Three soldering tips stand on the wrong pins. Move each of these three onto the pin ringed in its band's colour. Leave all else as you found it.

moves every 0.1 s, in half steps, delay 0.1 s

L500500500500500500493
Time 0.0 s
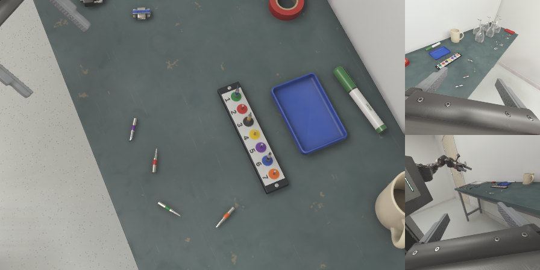C568 R434716207518507598598498482110e362731131 L459694352572550451442503419110e355670416

L512504498499496502500
L533512494501492503478
L562524492501484507500
L587536489501476509480
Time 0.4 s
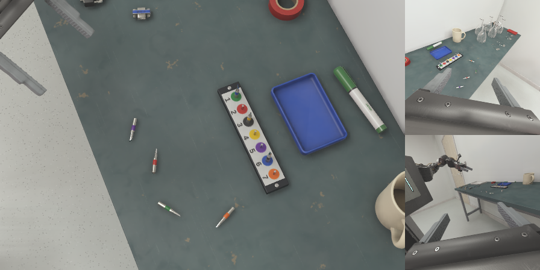C568 R434716207518507598598498482110e362731131 L464695351573551454445503416088e359669417

L601542488500470511500
L604544490501466513484
L599546492501464513500
L593546491501462513484
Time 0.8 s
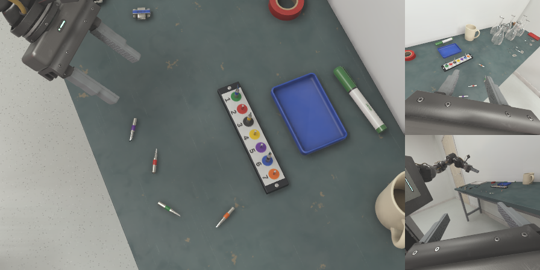C568 R434717207518507598598498482110e362731131 L484704349576557469463498407058e385668416

L587548494501462513500
L581546498501462513485
L574546501501464513500e624562433
L565544499502466512500e600530438
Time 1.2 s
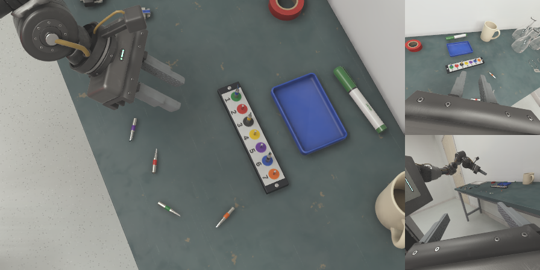C568 R435717207518507598598498482110e362731131 L501714348575565488488496401029e415681408

L561544500502466512487e581494441
L556546502502464512500e572474443
L554548506501464513500e568470442
L550552510503464514500e565474439
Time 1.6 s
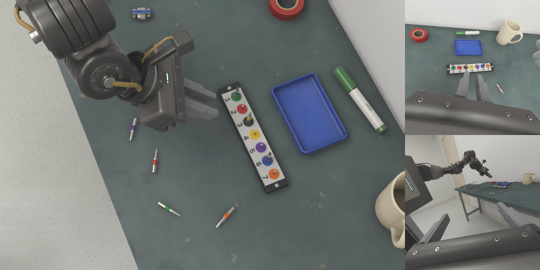C568 R434716207518507598598498482110e361731131 L513723348570572506512496401016e433683396

L543550512503464512500e556478439
L530544511502470510500e543484451
L518534510501478507500e531492463
L509524508500484504500e519492475
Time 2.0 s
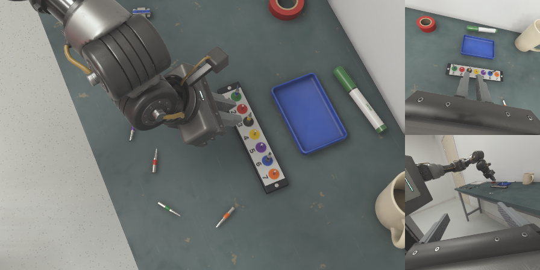C568 R435717207518507598598498482110e362731131 L521733350560577521534499406016e444679385

L504514506501490503500
L501504503499496502500
hold
hold
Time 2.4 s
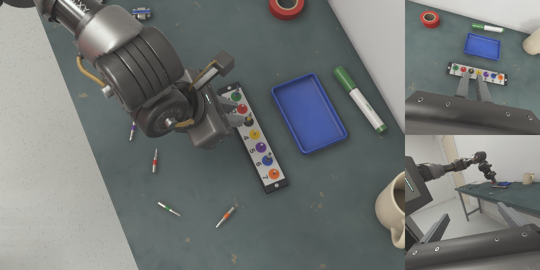C568 R435716207518507598598498482110e362731131 L522736351557578525539500408016e447678381

hold
L509514504e497498501
L516526509e497498501
L518530510e501500498
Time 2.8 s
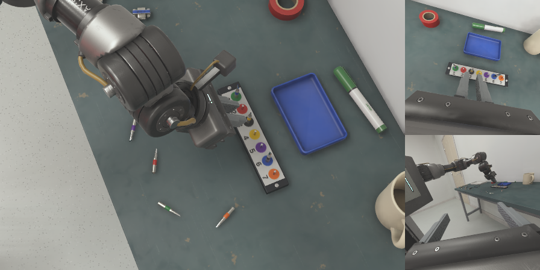C568 R434716207518507598598498482110e362731131 L523738352557578525539500408016e447678381

L514528508e503510499
L515526506e505512498
L515524506
L515524506
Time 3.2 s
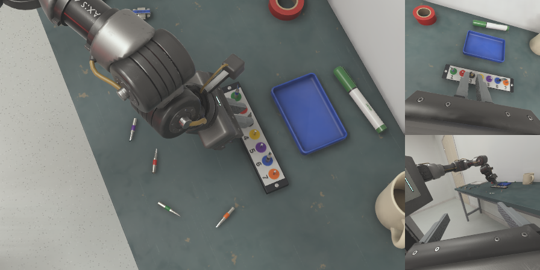C568 R434716207518507598598498482110e362731131 L527743353557578525540500408016e447679381

L515520506
L509516504
L504512502
hold
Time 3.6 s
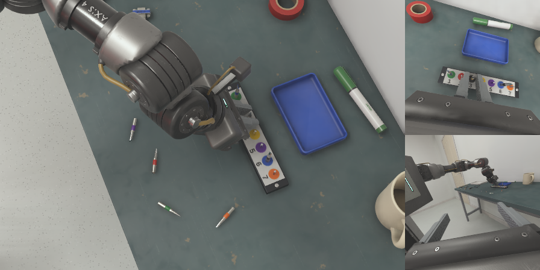C568 R435717207518507598598498482110e362731131 L529747354557578525539500408016e448681380

hold
hold
L500498500500500500484
hold
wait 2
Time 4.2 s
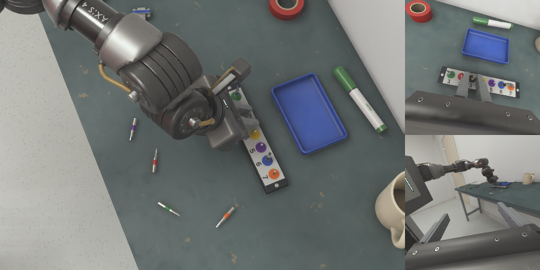C568 R434717207518507598598498482110e362731131 L529748354557578525539500408011e448681380

hold
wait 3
L500494500
L500486500
L500476500
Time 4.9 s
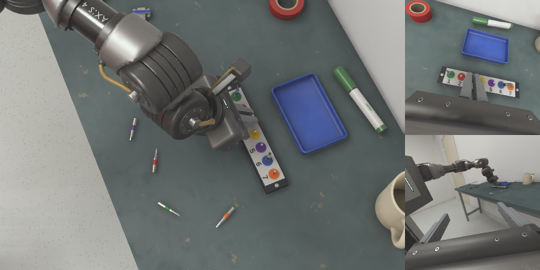C568 R435717207518507598598498482110e362731131 L529747354557578524539500408005e448681380

L500472500
L501474498
L503478493
L506484485
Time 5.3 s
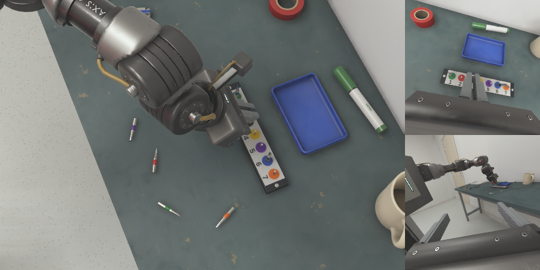C568 R434716207518507598598498482110e362731131 L529742354557578524539500408005e448679380

L508492482
L509498480
L509504480
L505510483
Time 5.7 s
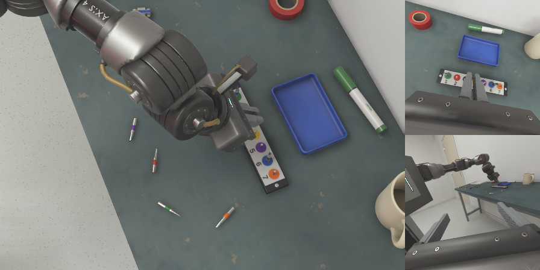C568 R434717207518507598598498482110e362731131 L531740351557578525539500408005e450678377

L502514490
L502510496
L501506498
hold
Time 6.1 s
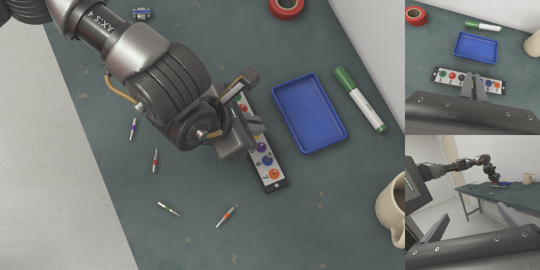C568 R434717207518507598598498482110e362731131 L532743348557578525539500408005e451679375

hold
L500500500
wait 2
L500502500
L500504500
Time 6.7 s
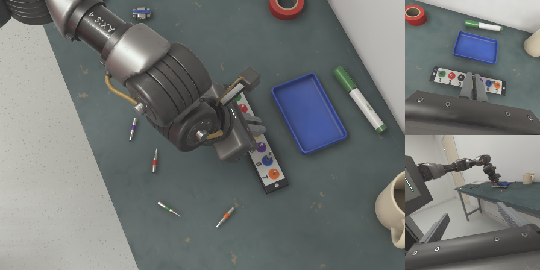C568 R434717207518507598598498482110e362731131 L532743348557578525539500408005e451679375

L499506502
L499506502
L499508502
L500510500
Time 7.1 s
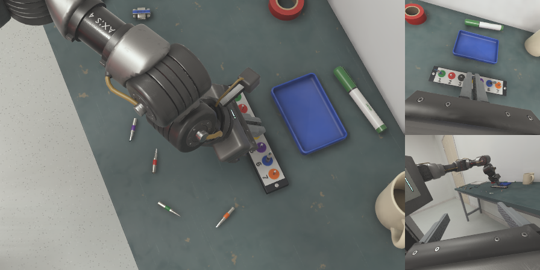C568 R434716207518507598598498482110e362731131 L532744348557578525539500408005e451680375

hold
hold
hold
hold
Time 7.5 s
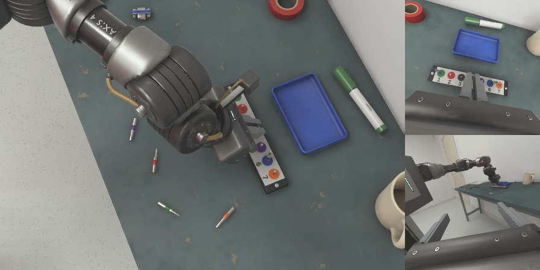C568 R435717207518507598598498482110e362731131 L532745348557578524539500408005e451680375

hold
hold
hold
L500506500
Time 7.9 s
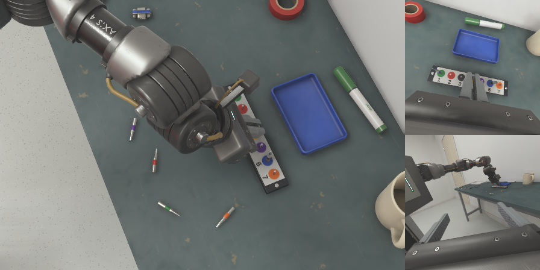C568 R434717207518507598598498482110e362731131 L532745348557578525539500408006e451680375

L500510500
L500512500
L500508500
L498506499
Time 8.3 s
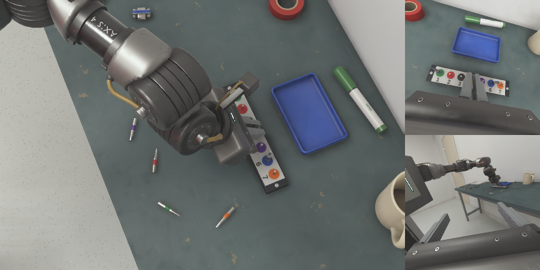C568 R435717207518507598598498482110e362731131 L532747349557578525539500408006e451681375

L498502499500500500510
hold
hold
hold
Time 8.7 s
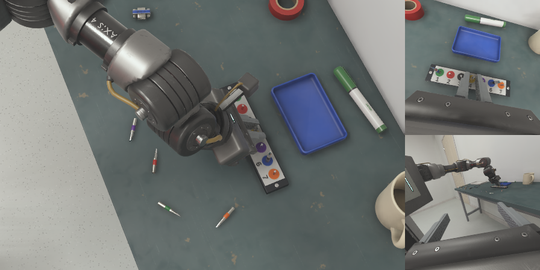C568 R434717207518507598598498482110e362731131 L532748348557578525539500408016e451681375

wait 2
L496492498
L489482495
L482472492
L479468489
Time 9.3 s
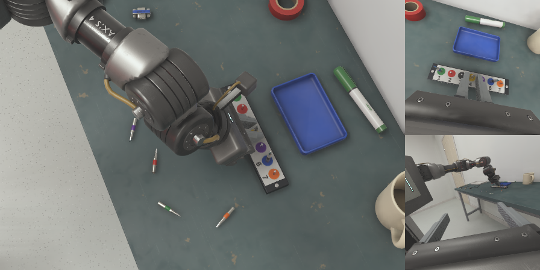C568 R435717207518507598598498482110e362731131 L530746348557578525539500408016e451681375

L478466484e502470496
L482470475e505464487
L496478457e516462468
L511490444e526464448
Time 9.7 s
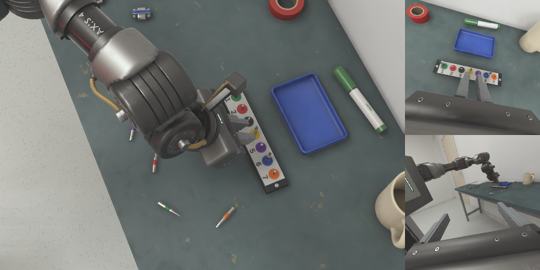C568 R434717207518507598598498482110e362731131 L526739344557578524539500408016e451676375

L521502450e524468447
L523510466
L517512485
L510508496
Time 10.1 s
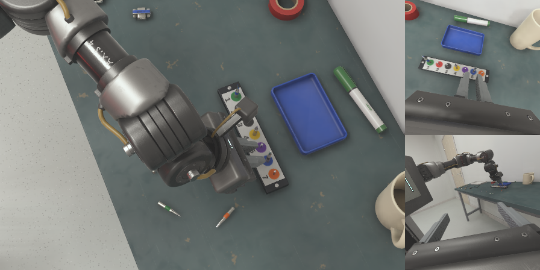C568 R435717207518507598598498482110e362731131 L530740335557578525540500408016e456670366

L504504500
L500502500
hold
hold
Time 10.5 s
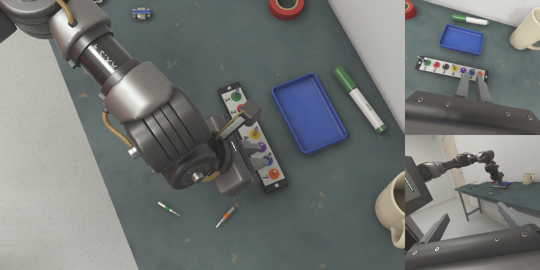C568 R434716207518507598598498482110e362731131 L531741335557578525539500408016e456671364

hold
L506506502
L513514505
L517520507
L518520508
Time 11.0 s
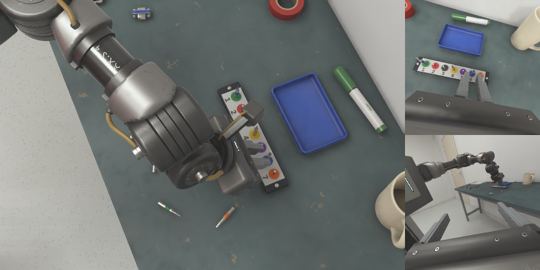C568 R434717207518507598598498482110e362731131 L533743336557578525540500408016e457672364

L517518507
L515518506
L509516504
L504512502
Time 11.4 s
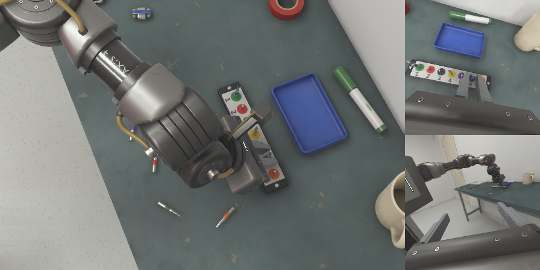C568 R434717207518507598598498482110e362731131 L536747337557578525540500408016e457674363

hold
hold
hold
L500500500500500500484
hold
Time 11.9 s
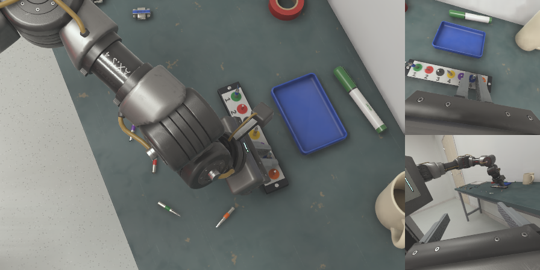C568 R434717207518507598598498482110e362731131 L536748337557578525539500408016e457675363

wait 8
L499498502
hold
hold
L499492502
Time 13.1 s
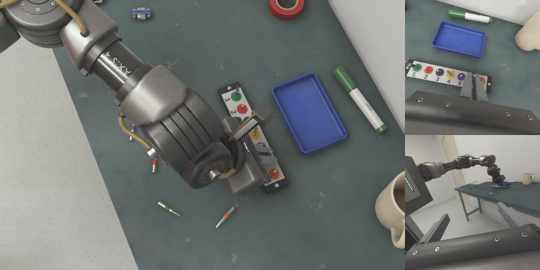C568 R435717207518507598598498482110e362731131 L536748337557578524539500408005e457675363

L499484502
L499474502
L497468501
L497462507
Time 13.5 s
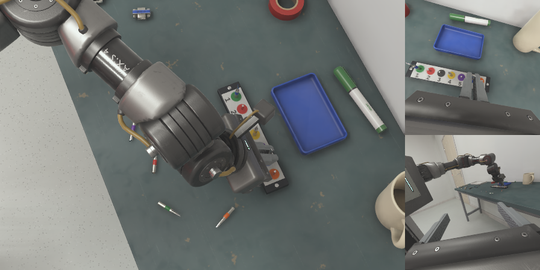C568 R435717207518507598598498482110e362731131 L536744337557578524539500408005e457674363

L495460513
L490462524
L484468537
L476480557
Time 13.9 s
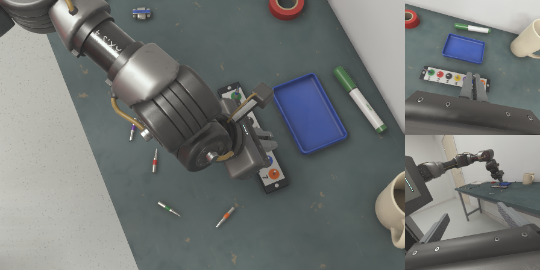C568 R435717207518507598598498482110e362731131 L535737341557578525539500408005e455670366

L470494570
L474512561
L484524539
L492532518
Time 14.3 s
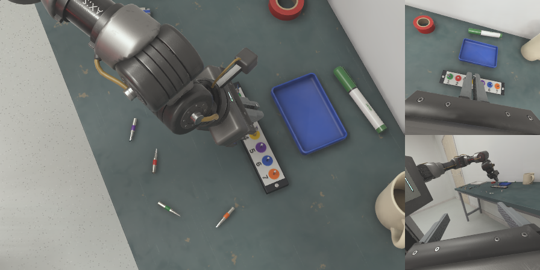C568 R434716207518507598598498482110e362731131 L530736353557578524539500408005e449671377

L497532507e498508506
L498524504
L500514500
L498508499
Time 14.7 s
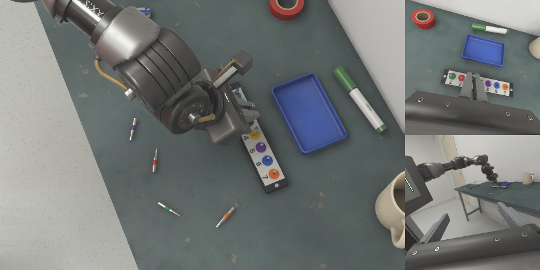C568 R435717207518507598598498482110e362731131 L529742354557578525539500408005e448673379

L500504500
L500502500
hold
hold
hold
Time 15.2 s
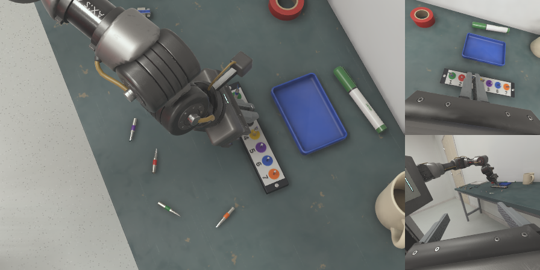C568 R434717207518507598598498482110e362731131 L529743354557578525539500408005e448673379

hold
hold
hold
L501500498
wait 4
L500502500
L500506500
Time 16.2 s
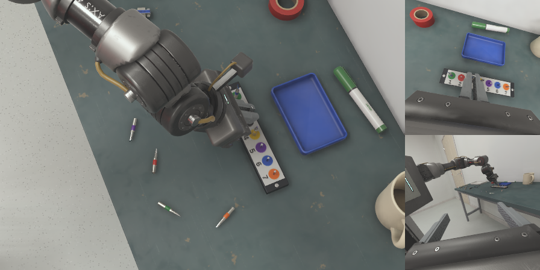C568 R434717207518507598598498482110e362731131 L529743354557578525539500408005e448674379

L498508499
L498508499
L499508502
hold
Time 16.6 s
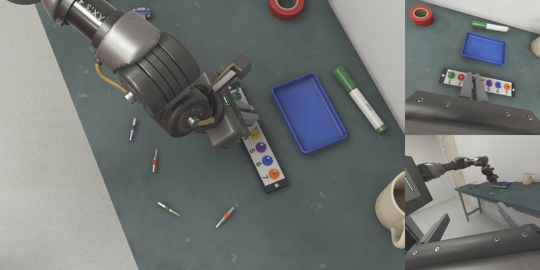C568 R434716207518507598598498482110e362731131 L529744354557578525540500408005e448674379

L500504500
hold
hold
hold
L500506500
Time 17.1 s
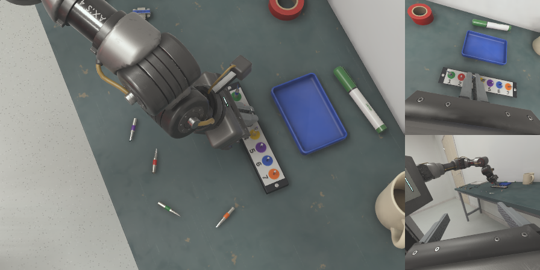C568 R434717207518507598598498482110e362731131 L529745354557578525539500408005e448675379

L500510500
L500512500
L498508499
L498506499
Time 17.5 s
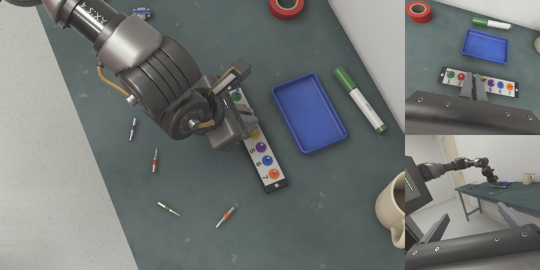C568 R434717207518507598598498482110e362731131 L529747354557578525540500408005e448675379

L500502500500500500510
hold
L500500500
hold
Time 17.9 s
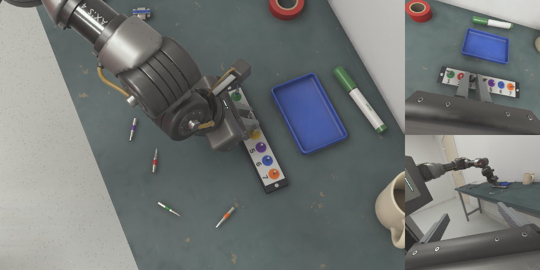C568 R434717207518507598598498482110e362731131 L529748354557578525540500408015e448676379

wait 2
L494492498
L489482495
L482472492
L475466492
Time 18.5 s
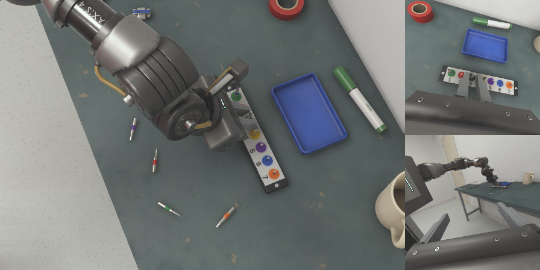C568 R435717207518507598598498482110e362731131 L528746353557578525540500408015e448675379

L473466497
L472470505
L469478528
L469488548
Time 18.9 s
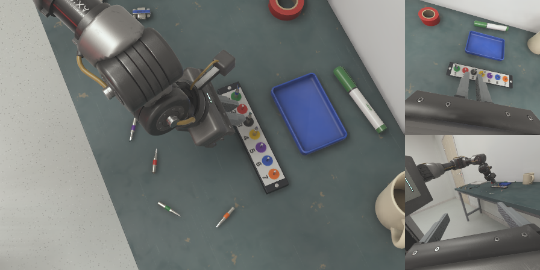C568 R434717207518507598598498482110e362731131 L522739353557578525539500408015e446673382

L478500552
L492510540
L501512522
L504510510
